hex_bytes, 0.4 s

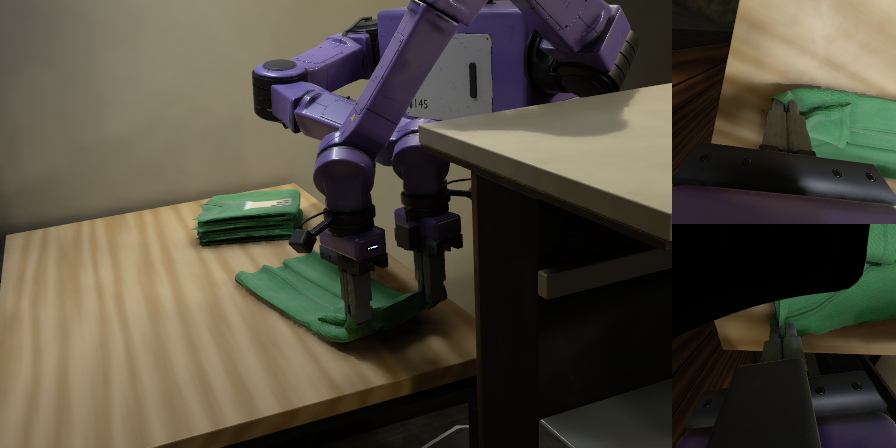R 101 466 1040, 1 100 -1, -55 1 83, 6. L -8 461 977, 0 100 -1, -55 1 83, 5. Base. Camera 526, -3 32 95, 100 8 0

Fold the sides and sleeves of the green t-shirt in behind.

80075590A7977F97FFEB580773A93D79F7FC801F9D800800800
